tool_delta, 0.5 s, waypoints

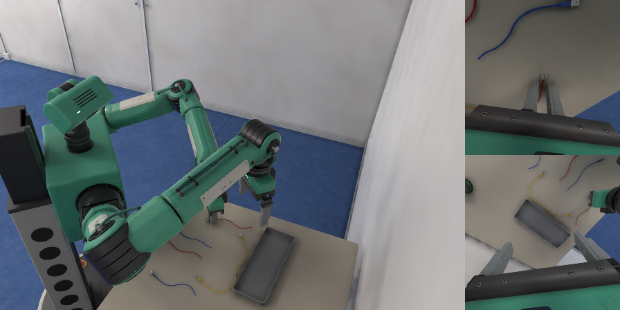R 77 708 683, 0 100 0, -39 0 92, 110. L -32 973 874, 0 100 0, -28 0 96, 15. Camera 988, 2 63 78, 100 -3 0

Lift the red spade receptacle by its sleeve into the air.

R500500500500500500500 L500499504501499500486
